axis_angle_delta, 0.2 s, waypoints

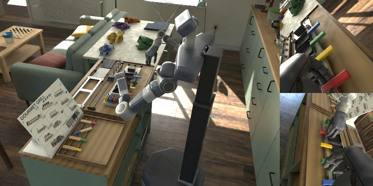R 374 -309 183, 0 0 -100, 30 95 0, 52, tips 15 14 125, 23 80 126, 6 81 126, -10 40 66, -21 39 59. L 457 -14 52, 6 0 -100, -16 99 -1, 15, tips 14 -33 124, 23 -63 125, 5 -62 125, -10 -43 56, -22 -42 51. Base. Camera -255 1375 1154, 32 -75 -58, -91 -41 3

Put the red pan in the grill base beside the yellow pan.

right position: 3.9 1.6 -0.7; rotation: 0.01 0.01 -1.00 8.0; gripper: 7.6; thumb: 0.0 -1.2 0.0; index: 0.0 1.2 0.0; middle: 0.0 1.2 0.0; ring: 0.0 0.0 0.0; little: 0.0 0.0 0.0
left position: 0.0 0.0 0.7; gripper: 1.9; thumb: 0.0 0.2 -0.1; index: 0.0 -0.3 -0.1; middle: 0.0 -0.3 -0.1; ring: 0.0 0.1 0.0; little: 0.0 0.0 0.0
base: 0.0 0.0 0.0
